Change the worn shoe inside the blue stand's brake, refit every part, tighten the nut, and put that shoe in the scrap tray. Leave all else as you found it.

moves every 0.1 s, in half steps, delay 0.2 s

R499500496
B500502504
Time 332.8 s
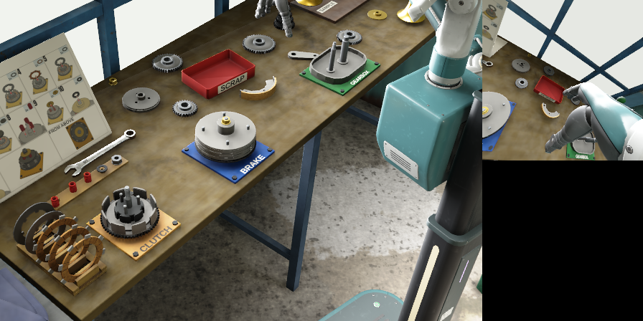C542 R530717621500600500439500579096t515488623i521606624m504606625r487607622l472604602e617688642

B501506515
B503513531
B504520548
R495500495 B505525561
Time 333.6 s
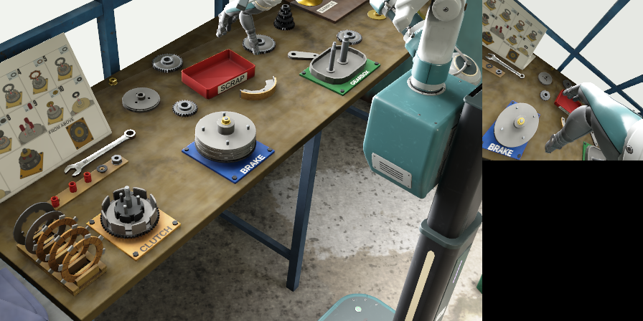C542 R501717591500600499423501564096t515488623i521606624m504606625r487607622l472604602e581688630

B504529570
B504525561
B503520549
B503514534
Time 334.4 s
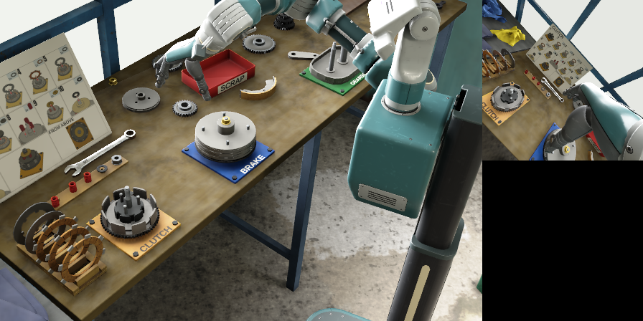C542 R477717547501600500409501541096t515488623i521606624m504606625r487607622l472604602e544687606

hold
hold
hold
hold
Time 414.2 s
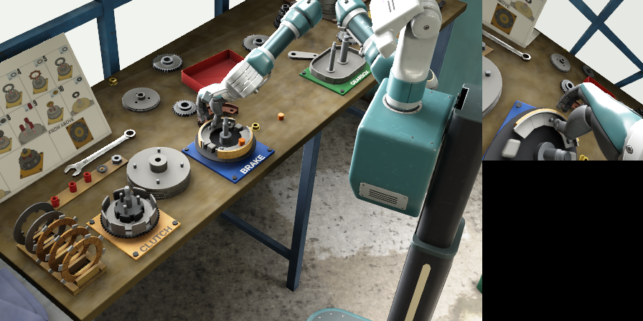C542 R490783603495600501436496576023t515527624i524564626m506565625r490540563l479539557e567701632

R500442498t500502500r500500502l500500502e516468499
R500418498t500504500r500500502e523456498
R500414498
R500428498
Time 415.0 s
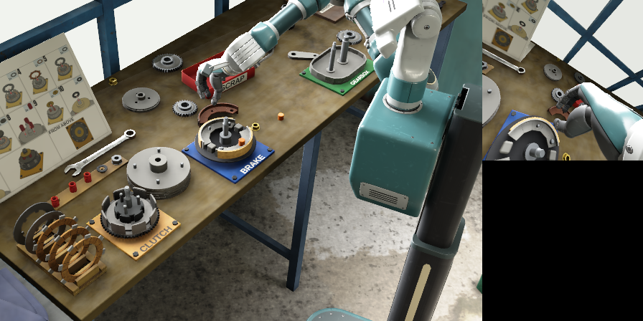C542 R490763603495600501436496576021t515529624i524564626m506564625r490540566l478539559e572691632

hold
Rt500499500i500502500
Rt499491502i498512502m499492494
Rt500476502i496527502m499481477
Rt500466500i493535499m500480461
Rt500468497i493529496m501489459
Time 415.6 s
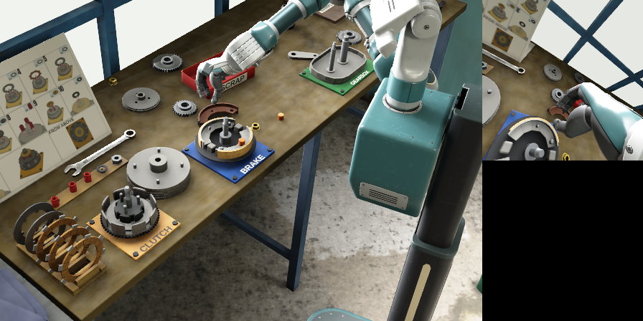C542 R490763603495600501436496576027t515524626i523572627m505559622r490540566l478539559e572691632

Rt500480496m501497476
Rm501499491
Rm500500496
Ri499500500
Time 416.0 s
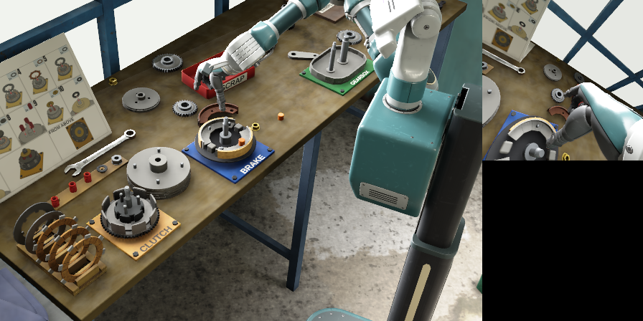C542 R490763603495600501436496576070t515489623i516605624m506543578r490540566l478539559e572691632

R502490498t500505502i499489502m500501497
R504472499500504500500t500511502i499483501
R521466506498516498500t500512501i500489501
R548476517495534493500t500512500i500491494
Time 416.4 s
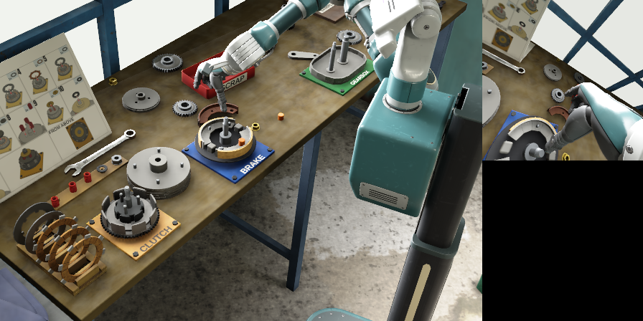C542 R490762603495600501436496576066t515490624i515599625m506543575r490540566l478539559e573691632

R574498531492552488500i500490486
R587516537492564486500i501488483e524500511
R592532540493568484500t500500497i501490488e520506510
R592540538495568483500t501504493i502490495
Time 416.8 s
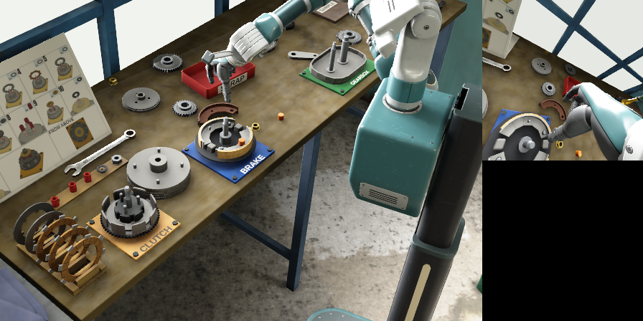C542 R500758608500600498458502591043t515504625i515582616m506543574r490540566l478539559e578689633

R592544538498568481500t501510485i501490499
R592548538498568479500t501511484i501495500
R592552540500568480500t500510488i500495500
R590556540502566480500t500510495i500497500
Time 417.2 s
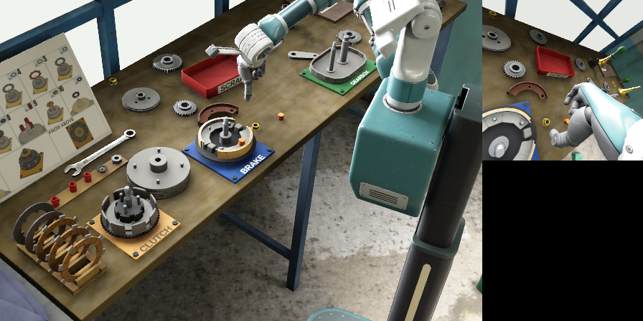C542 R519766616509599492504508600029t516512615i517569608m506543574r490540566l478539559e582693636

R583562534502560480500t501510498e517532516
R572566528503550482500t500504499i500497499e510532512
R551564520503536486500t501509497i502488495m500500498r500500498l501500498e500532508
R529556510502520492500t500501500i500499500m500501500r500499500l501500500
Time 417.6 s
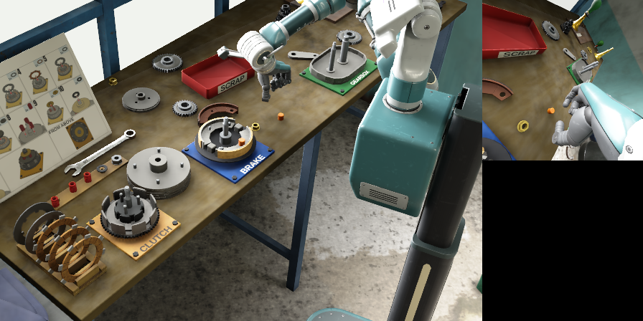C542 R536778624518597486547504588016t517524606i517566608m506543574r490540566l478539559e585699639

R510538502501508496500t501502501i500503501m500500501r500500501
R502516498r500500501
Rt500501501
R501498496
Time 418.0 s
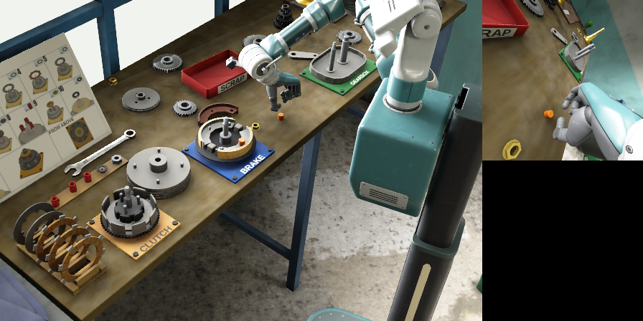C542 R541788626521597485558500581012t517527606i518564607m506544574r490540566l479539559e584704640

hold
R500502498
R500516498
R500532498
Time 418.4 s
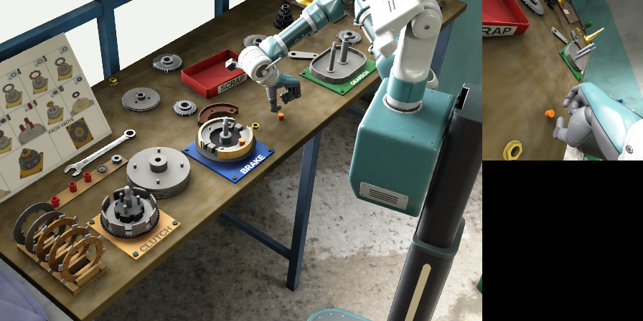C542 R541788626521597485558500581011t517528607i518566607m506543575r490540566l479539559e584704640

R503542496
R503540496
R502524498
R500508498
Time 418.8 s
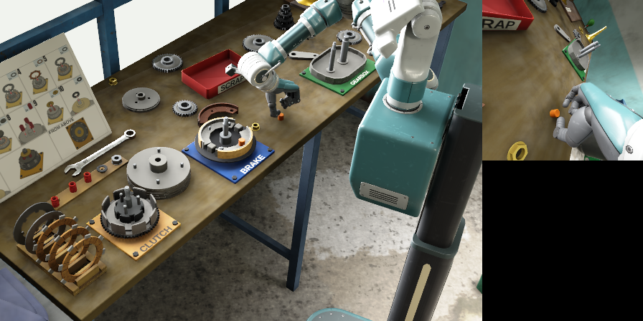C542 R542795626521597485558500581011t517528607i518566607m506543575r490540566l479539559e581707640

hold
hold
Rt501503499i500498500
Rt500505499i500495500
Rt500505500
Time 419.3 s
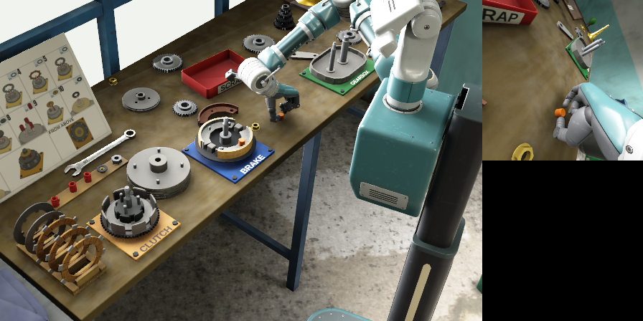C542 R541797626521597485558500581011t517529607i518565607m506543575r490540566l479539559e581708640

Ri500495500
Rt500499500i500500501
Rt501500498i501497498m500500499r500500499
Rt501504497i501494497m500500497r500500497l500500497
Rt501507496i502492495
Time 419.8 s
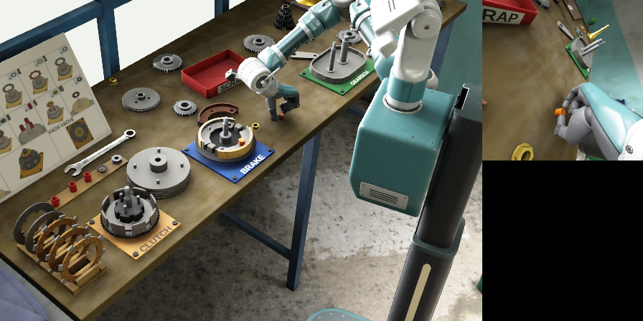C542 R541797626521597485558500581005t517532607i518562608m506543574r490540566l479539559e581708640

Ri501493497m500500497r500500497
Rm500500497r500500497l501500498
Rt500504499i500495499m500500497l501501498
Rt500503500i501496499m500500497r500500497l501501498
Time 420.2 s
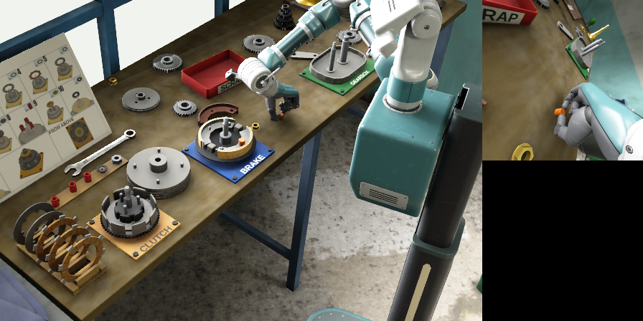C542 R541797626521597485558500581004t518533605i518560607m506543571r490540563l479539557e581708640

Rm500500497r500500497l500500498
Rt500504499i501495498m500500497l500500498
R500490498t501505498i501494497m500500497r500501497l500500498
R499472496t501506497i501493496m500500497l500501498
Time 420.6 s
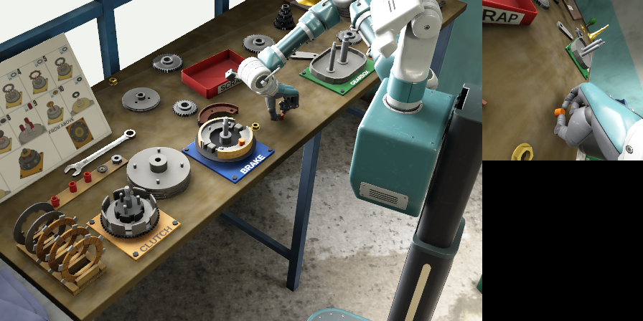C542 R541797626521597485558500581004t518533606i519560608m506543567r490540559l479540554e581708640

R484452487i501494497m500501498
R460436474t500503498i500497498m500501498r500501499l500501499
R430432460m500501499r499502499e443464471
R406436447
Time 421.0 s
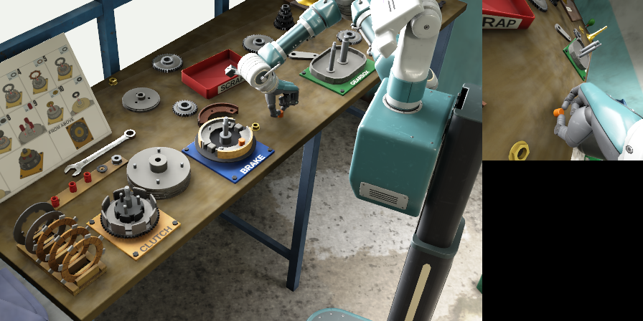C542 R540790625521597485558500581004t518533606i518560608m506544564r490541557l478541552e580704639

R394446439
R393454434
R391460434t500504498i501495498
R389466434
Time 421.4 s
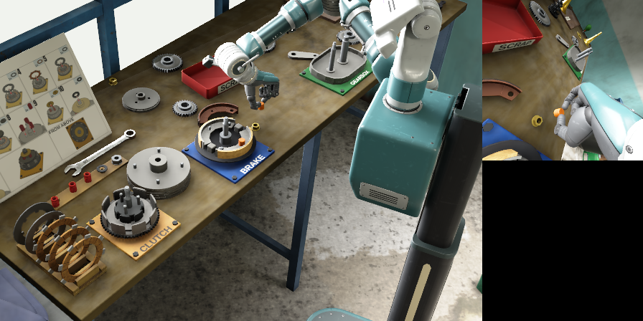C542 R521778614521597485558500581004t518533606i518560607m506545563r490542556l478541551e562699629

R392480436t500506497i501494497
R402500440t500507497i501493497
R429520456t501508496i502492496
R462536476t501508496i502491496
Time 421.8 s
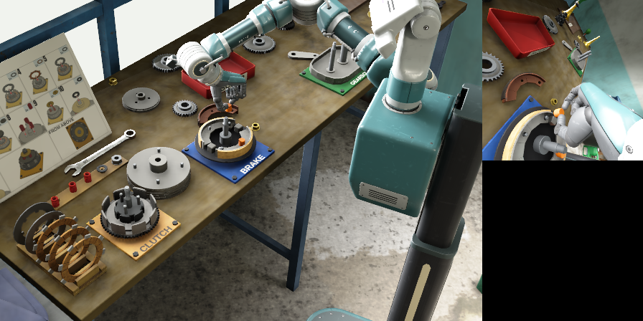C542 R499773601522596485558500581004t518533606i518560608m506545563r490542556l478541551e544701614

R489534492t501509496
R500520498t500506497i500493497
R502504498t500504498i500495498
hold
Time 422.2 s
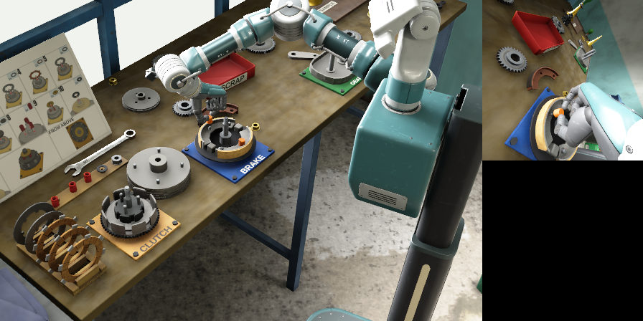C542 R491779597521596484558500581004t518533606i519560608m506545563r490542556l478541551e540706609

hold
R503504494
R505510493
R505512493
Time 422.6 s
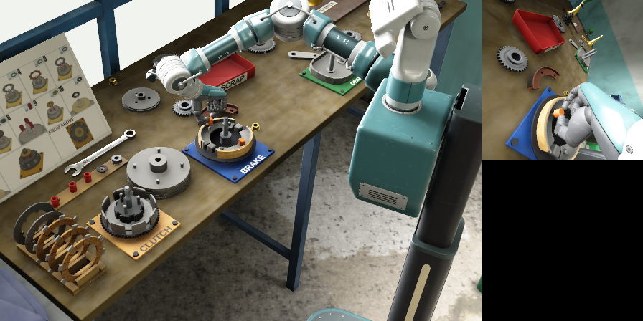C542 R491779597521597485558500581004t518533606i518560608m506545563r490542556l478541551e540706609

R503512496
R500510498
R500510498
Rt501505498i501494497
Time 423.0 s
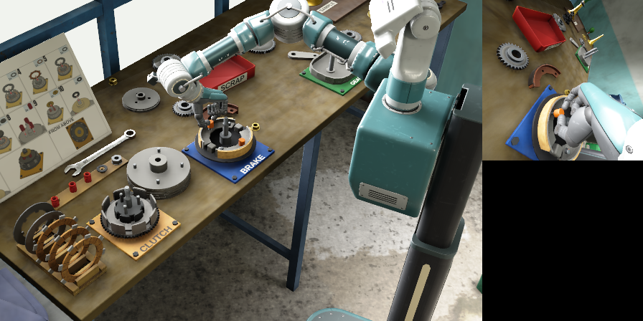C542 R492781596521597485558500581004t517533606i518560608m506545563r490542556l478541551e539707609

R500510498i501493496
Rt501504498i501495497
hold
hold
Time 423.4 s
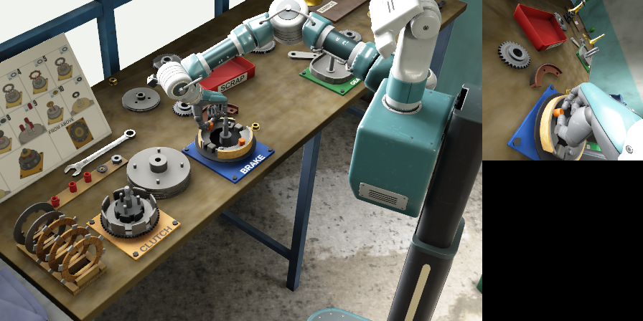C542 R491783596521596485558500581004t518533606i518559608m506545563r490542556l478541551e539708609

Rt500504498
Rt500505497i501494497m500500501r500500501
R500502498t501510495i502491495l500500501
R501504496t501513493i502488493
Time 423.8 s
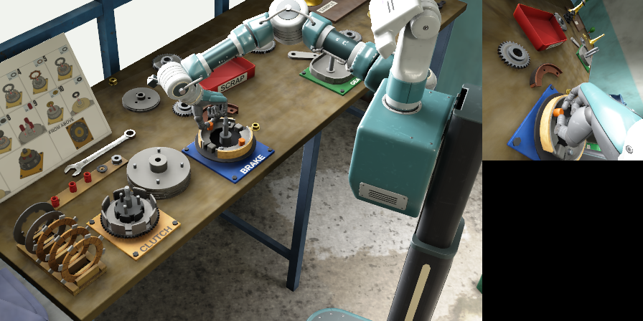C542 R492783596521597485558500581004t518533606i518559608m506545563r490542556l478541551e539708609

R501506496r500501499e495498493
R501504496m500500499l500500499e495498493
R503506496t502516492i503485491
R503508496t502518490i504483490
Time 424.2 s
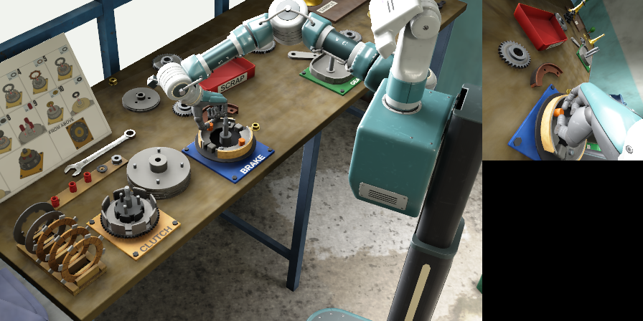C542 R491783596521597485558500581004t517533606i518559608m506545564r490543557l478542552e539707609

R503510496t503521488i505481488
R503514496t503523485i504478485
R503518496t504525483i506477483
R503522496t504526482i506476482
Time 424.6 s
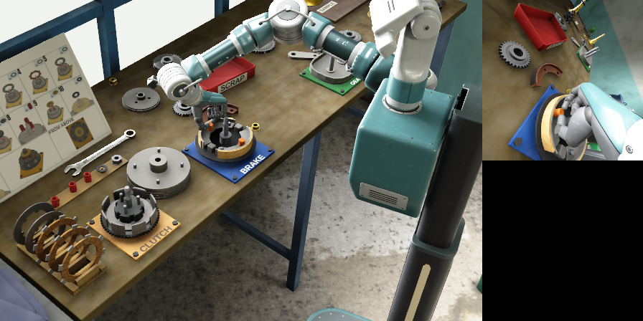C542 R491784596521597485558500581004t517533606i518559608m506545563r490543556l478541551e539707609

R503526496t504526483
R505528497i506475483
hold
hold
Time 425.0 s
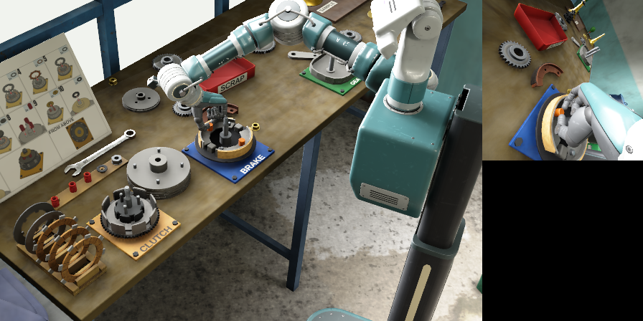C542 R491784596520597485558500581004t517534606i518560607m506545563r490543556l478541551e539708608

R505520497
R503512496
R503506496
R503500496
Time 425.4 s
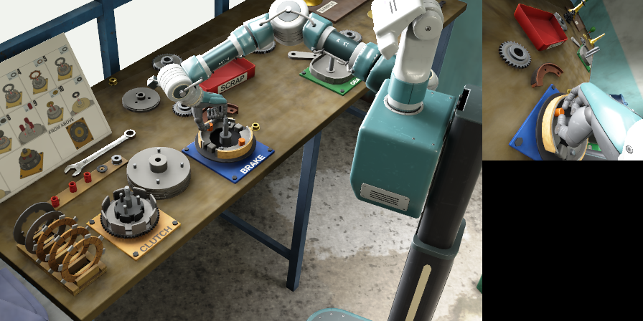C542 R491784596521597485558500581004t517534606i518560607m506545563r490543556l478541551e539708608

R503496496
R503496496
R503496496t504526481i506476481
Rt503523484i505479485m500501499r500500499
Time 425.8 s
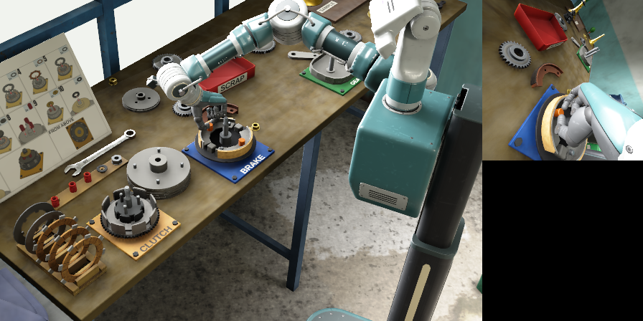C542 R491784597521597485558500581003t517533607i518559608m506545563r490543556l478541551e539707609

Rt503519487i504482488l500501499
Rt503520487
Rt503522485i505480486l501500500
Rt501512493i502489493l501500500
R503498496t499500500i500499500l500499500
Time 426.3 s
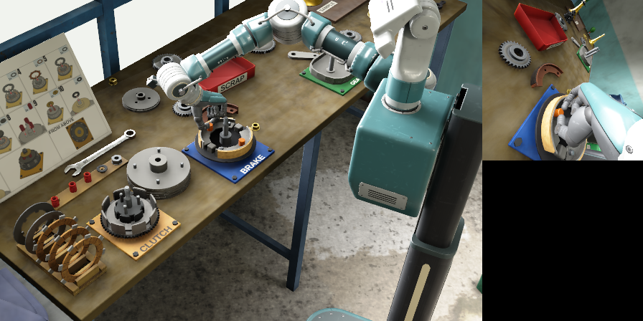C542 R491784597521596485558500581004t517533607i518559608m506546562r490543555l478542550e539707609

Rt500499500i500501500
Rt500498500i500502500
Rt500497500i500503500
Rt500496500i499506500m500499505r500498503l501499503
Ri499504499m500499506r500498506
Rt500499499m500500506r500499504l501498506
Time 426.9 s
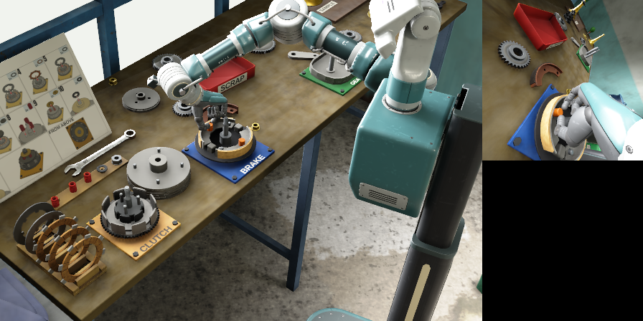C542 R492783596521597485558500581008t517531607i518561608m506545562r490543555l477541550e539707609

Rm500500506r500499506l501499503
R500498498m500500505
R500482498m500499505r500499505l501500502
R501464496r500500502
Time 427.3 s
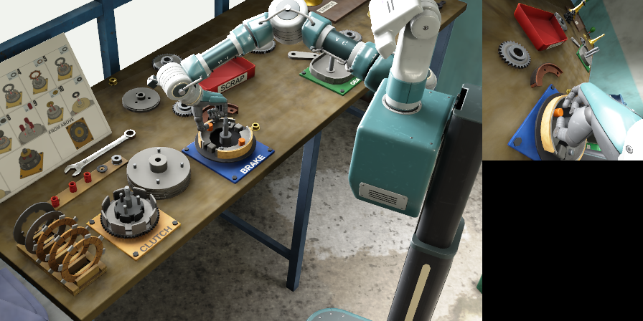C542 R491783596521597485558500581010t517529606i518565608m506544570r490541562l478539556e539707609

R503454496r500500502
R503456496l500500502
R500472498
Rl500500502
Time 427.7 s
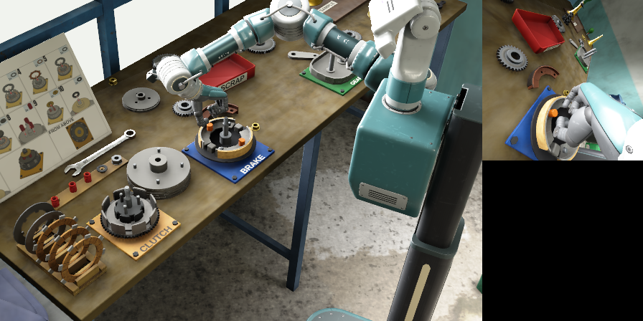C542 R492777596521597485558500581010t517529606i518565608m506544574r490540565l479539557e540703609

hold
hold
hold
hold
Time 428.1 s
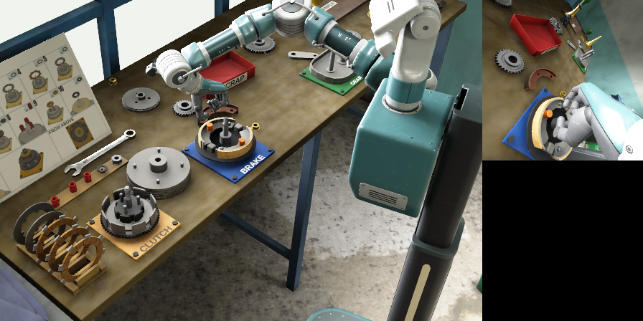C542 R491774596521597485558500581010t517529606i518565608m506544574r490540566l479539560e540702609

Rt501497504i500504506m499500504
Rt501487514i498516515m499503521
Rt501473518i502530517m498525543
Rt498465512i505533509m500549544
Rt498472503i507523501m501551529
Rt497484499i505511499m502537508
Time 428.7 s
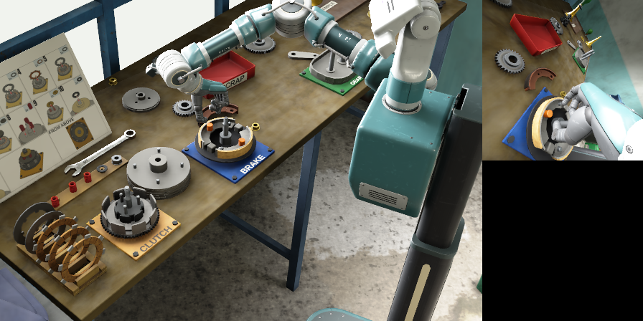C542 R491775596521597485558500581047t519510623i517589625m504554608r490540566l479539560e540702609

Rm501521501
hold
hold
hold
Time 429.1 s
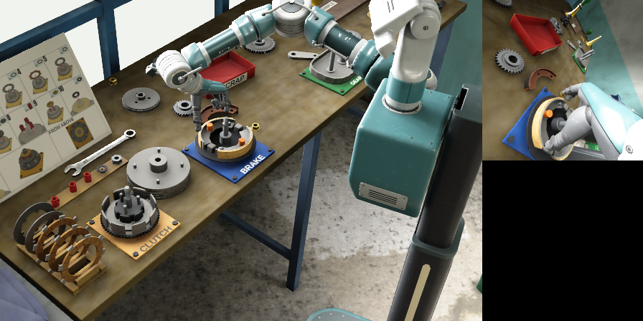C542 R491775596521597485558500581096t515488623i523606624m506604625r490540566l479539560e540702609

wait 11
R497482493502496502500t500508501i500495501m500497500e500482492
R491466484501490504500t500513501i500489501m500492500e499470485
R471464462500472510500t500516501i500486501m500488500e491470474
R451478439497452516500t500513500i500489500m500489500e484480466
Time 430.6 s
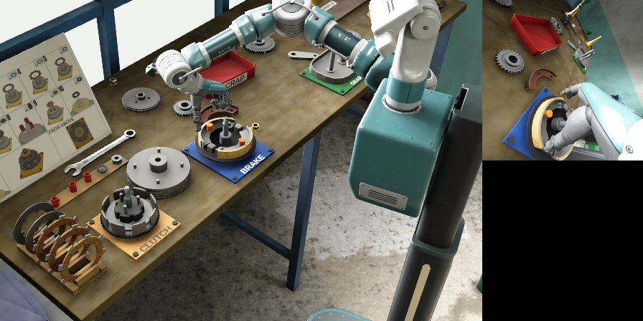C542 R491773596520597485557500582096t515492624i523602625m506605626r490540566l479539560e540699608

R434494422498438520500t500506500i500490500m500489500
R427504415500432520500t500505500i500496500m500489500
R425512414502428521500i500496500m500495500
R427516415504428519500i500501500m500500499
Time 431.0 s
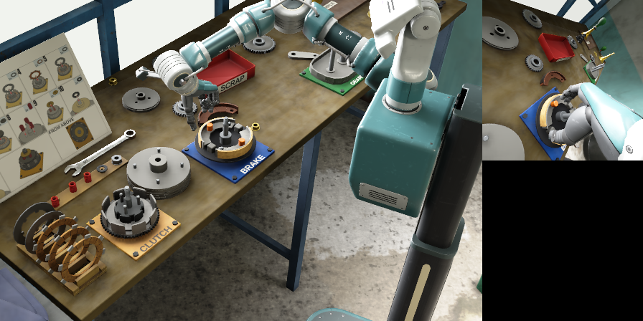C542 R480769584514598490526506596067t515507624i523587626m506590626r490540566l479539560e536696600

R432520420505432517500t500508500i500497500m500499500r500500499l500500499
R437520427505438515500t500501500i500499500m500498500r500500501l501500500
R452516442504452513500t500506500i500497500m500496500r500500499
R467512459504466509500t500497500i501500500m500499500r500500501
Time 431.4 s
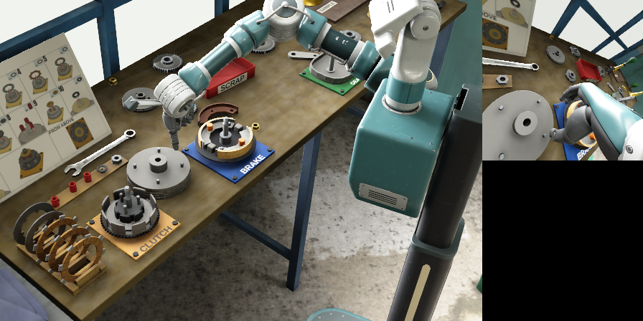C542 R465773568505600497477504597059t515512624i523585626m506587625r490540566l478539559e532697591

R484506479
R495502493500494502500
hold
R502498500500500502500t500499500
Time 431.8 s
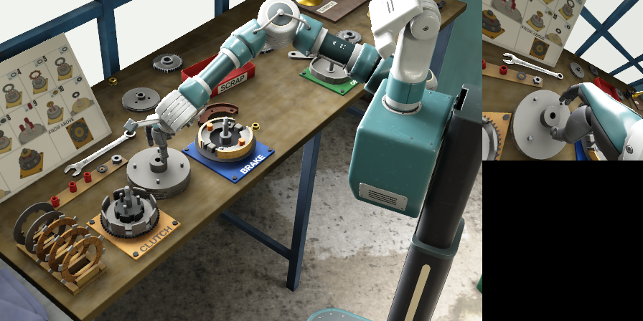C542 R459775561501600501458500591059t515511624i524584626m506585625r490540567l479539560e530698588

Rr500500499
hold
R501506496
R501518496
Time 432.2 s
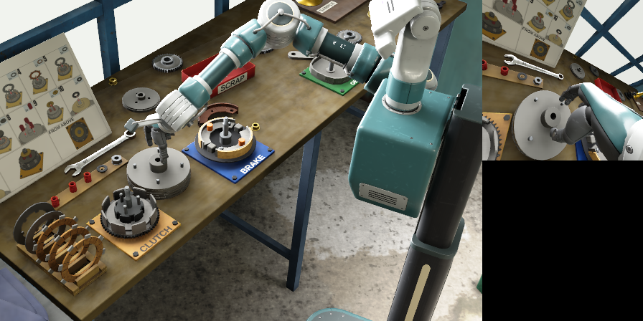C542 R459775561500600500457500590060t515510624i524584626m506585625r490540566l479539560e531698589

R499530496e491534502
R499534496e491540504
R500536498e491538502
R502532498
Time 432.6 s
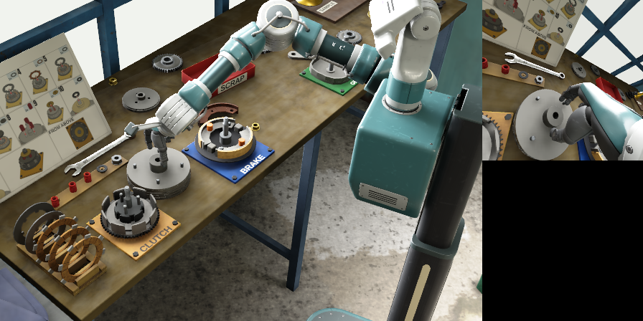C542 R459779561500600500457500590060t515510624i524584626m506585625r490540566l479539560e529703589

R502524498
hold
R500502498
hold
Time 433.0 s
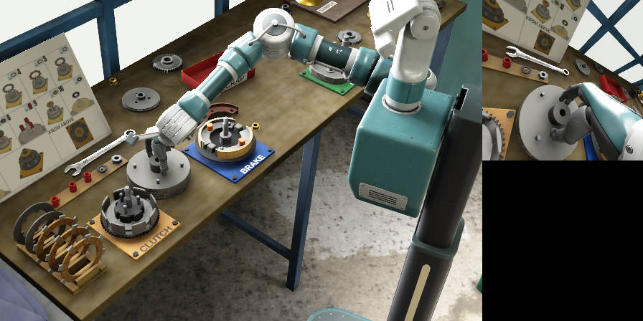C542 R459785561500600500457500591060t515510624i524584626m506585625r490540566l479539560e529706589

hold
Rt500503500i499498500m500497500
Rt500505500i499495500m500495500
Rm500495500
Rt500504500i500495500m500495500
Rt500504500i500495500m500495500
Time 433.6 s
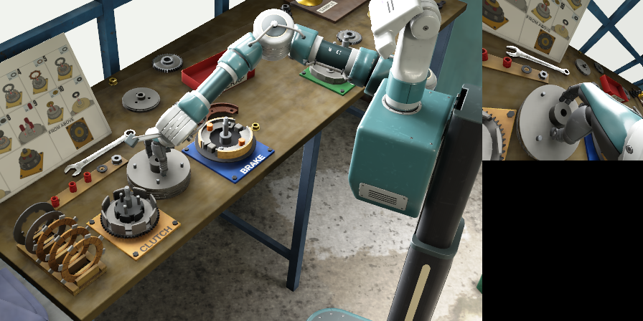C542 R459785561500600500457500591053t515513624i523581626m506581625r490540566l479539560e528706589

Rt500504500i500495500m500495500
Rt500504500i500495500m500495500
Rt500504500i500494500m500495500
Rt500504500i500499500m501500500
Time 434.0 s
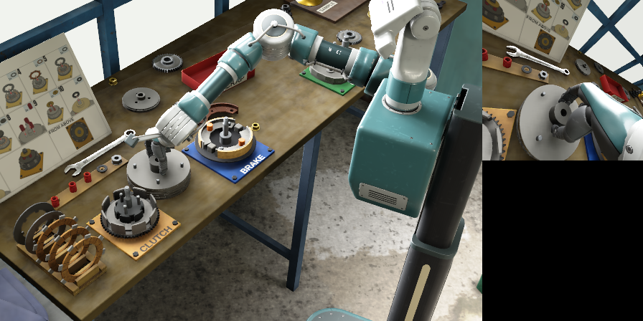C542 R459785561500600500457500590043t515517624i523576626m506576625r490540566l479539560e528706589

Rt500508499i500495499m500496499
Rt502524494i499488497m500489496r500500498l500500498
Rt503537487i498480494m499481493r500500497
Rt504540485i498478494m499480492r500500497l500500497
Rt504540484i498477493m499478492r500500497
Rr500500497l501501498
Rr500500497l501501498
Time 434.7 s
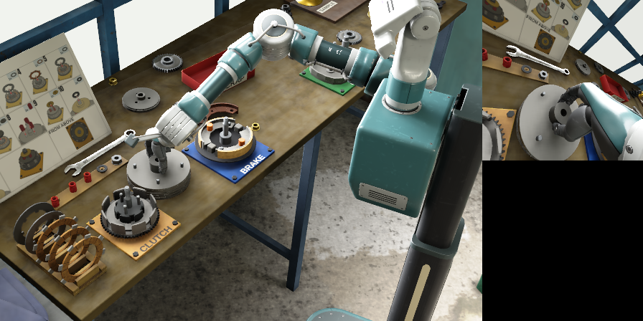C542 R459785561500600500457500591037t515521624i524573625m506573625r490540563l479539557e528706589

Rt505540484r500500497l501501498
Rm500479492l500500498
R502488498r500501497l500500498
R502468498
R500434498l500501498
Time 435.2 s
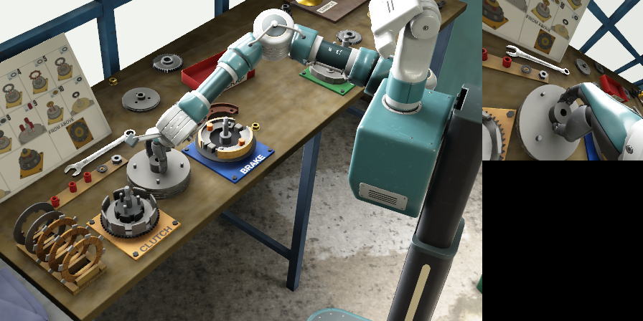C542 R459785561500600500457500591037t516521624i525573625m506573625r490540559l479540553e529706589

R500392498
R502356498r499501499
R504344499
R524358515
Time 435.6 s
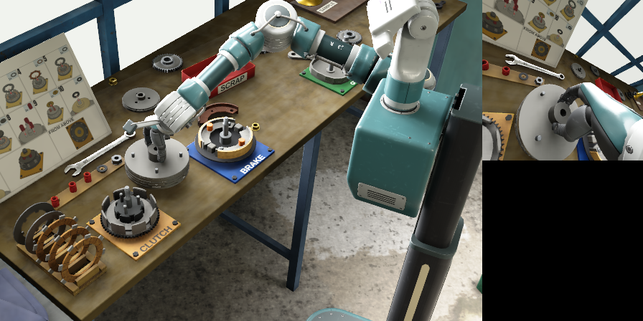C542 R459768560500600500457500590037t516521624i525573625m507573625r490541557l479541552e531697590

R562392538i496477493r500502499l500501499
R594424563
R614448575
R620466576
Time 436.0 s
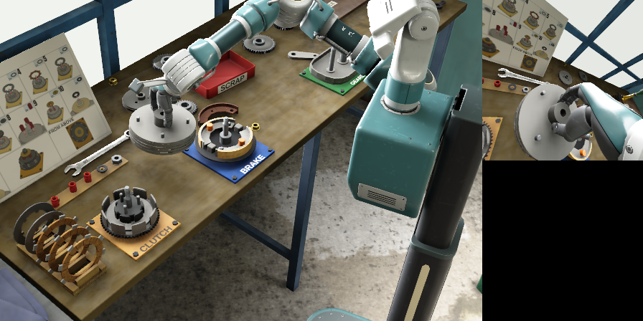C542 R469746567500600500457500590037t516521624i524573625m506572625r490543556l478542551e542684599

R620480574
R611498568e592496581
R598522560e580510569
R571540542e554520549
